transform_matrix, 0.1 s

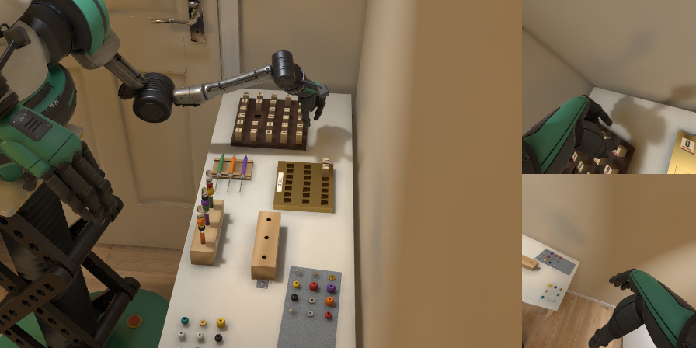R 368 -307 479, -1 0 -100, 100 0 -1, 96, tips 15 -12 123, 21 106 124, 4 106 125, -13 107 122, -28 104 102. L 516 470 85, 0 0 -100, -38 -92 0, 11, tips 15 -28 125, 15 -66 125, 7 -43 74, -10 -40 66, -21 -39 60. Base. Camera 795 -789 1036, -24 71 -66, 95 31 0
right matrix: -0.001 1.000 -0.009 0.368 1.000 0.001 0.001 -0.307 0.001 -0.009 -1.000 0.479; gripper: 0.096; thumb: 0.015 -0.012 0.123; index: 0.021 0.106 0.124; middle: 0.004 0.106 0.125; ring: -0.013 0.107 0.122; little: -0.028 0.104 0.102
left matrix: 0.923 -0.384 0.002 0.516 -0.384 -0.923 -0.002 0.470 0.002 0.001 -1.000 0.085; gripper: 0.011; thumb: 0.015 -0.028 0.125; index: 0.015 -0.066 0.125; middle: 0.007 -0.043 0.074; ring: -0.010 -0.040 0.066; little: -0.021 -0.039 0.060
base: 0.000 0.000 0.000

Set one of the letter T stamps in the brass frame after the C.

left matrix: 0.994 -0.109 0.000 0.500 -0.109 -0.994 0.000 0.499 0.000 0.000 -1.000 0.084; index: 0.015 -0.065 0.125; middle: 0.007 -0.043 0.073
